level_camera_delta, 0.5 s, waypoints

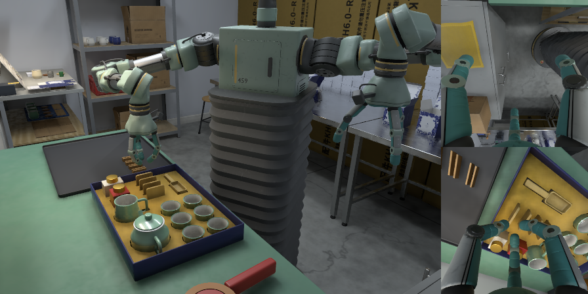R -240 442 986, -2 100 1, 52 2 -85, 21, tips 0 -19 147, 16 9 146, -16 9 147. L 344 276 702, 0 100 0, -88 0 47, 142, tips 0 82 147, 71 -41 147, -71 -41 147. Base. Camera 1456, 0 38 93, 100 0 0

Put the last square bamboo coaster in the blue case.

R512426518499500498500t500499500i500500500m500500500 L500500500500500500500 B500500500
